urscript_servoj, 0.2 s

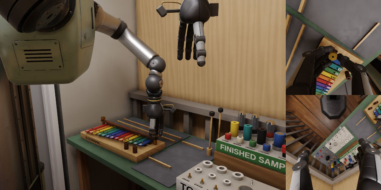R joints 132 18 -105 117 -71 35 100, 410 -33 466, 0 0 -100, 0 100 0, 126, tips 0 -75 145, 23 74 147, 0 74 147, -23 74 147. L joints 70 75 -109 115 -56 -21 -163, 339 389 85, 0 0 -100, -32 -95 0, 18, tips 0 18 145, 23 -10 144, 0 -18 147, -23 -10 144. Torso joints 913. Base. Camera 251 -706 531, 3 97 -24, 100 -4 -3
servoj([2.3001, 0.3184, -1.8246, 2.0410, -1.2308, 0.6074, 1.7399]) # right
rq_move(0) # right
set_thumb([0.000, -0.075, 0.145]) # right
set_index([0.023, 0.074, 0.147]) # right
set_middle([0.000, 0.074, 0.147]) # right
set_ring([-0.023, 0.074, 0.147]) # right
servoj([1.2131, 1.3093, -1.9079, 2.0156, -0.9714, -0.3663, -2.8519]) # left
rq_move(218) # left
set_thumb([0.000, 0.018, 0.145]) # left
set_index([0.023, -0.010, 0.144]) # left
set_middle([0.000, -0.018, 0.147]) # left
set_ring([-0.023, -0.010, 0.144]) # left
set_torso([0.913])
set_base([0.000, 0.000, 0.0000])

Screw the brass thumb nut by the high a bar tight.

servoj([2.3001, 0.3178, -1.8240, 2.0412, -1.2308, 0.6075, 1.7408]) # right
servoj([1.2136, 1.3170, -1.9091, 2.0165, -0.9635, -0.3659, -2.9456]) # left
rq_move(249) # left
set_thumb([0.000, 0.007, 0.140]) # left
set_index([0.023, -0.009, 0.144]) # left
set_middle([0.000, -0.006, 0.143]) # left
set_ring([-0.023, -0.009, 0.144]) # left
set_base([0.000, 0.000, -0.0001])
